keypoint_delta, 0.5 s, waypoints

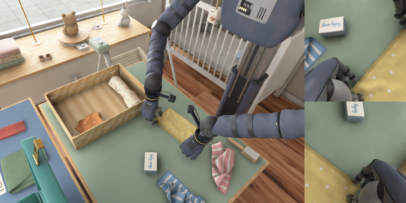R 54 780 636, 40 85 35, -55 52 -65, 10, tips 15 29 124, 15 65 125, 7 43 73, -10 41 63, -21 39 58. L 196 781 482, 36 85 40, 79 -50 36, 11, tips 15 -28 124, 15 -65 125, 6 -44 71, -10 -41 63, -21 -39 58. Base. Camera 1604, 2 72 69, 100 -3 0

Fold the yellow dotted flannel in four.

R499500499502497504498501498t499499500i500501500m500500500r500500503l500499501 L499500499504497502496501499t500501500i499499499m500500503r500501503l500500500 B500500500
